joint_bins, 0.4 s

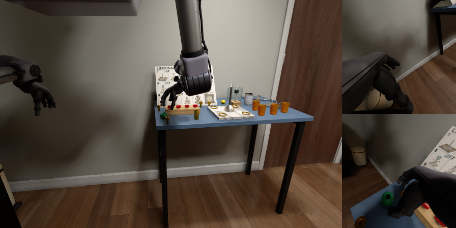R joints 7 12 92 45 -75 -25, 477 -227 75, -17 30 -94, 86 50 0, 72, tips 15 3 125, 24 90 126, 5 90 126, -11 40 66, -27 38 59. L joints -27 24 126 12 -60 16, 346 343 125, 0 0 -100, -100 0 0, 96, tips 15 12 123, 26 -105 124, 5 -106 125, -16 -106 122, -40 -102 103. Torso joints 617. Base. Camera -473 -143 361, 94 -10 -33, -11 -99 -1

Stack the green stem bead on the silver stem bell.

126 117 108 122 145 112 165 128 130 128 128 127 127 128 126 128 128 128 128 128 128 128 129 127 128 128 128 127 255 128 128 128 128 128 128 128 128 128 128 128 128 128 128 128 128 128 128 128
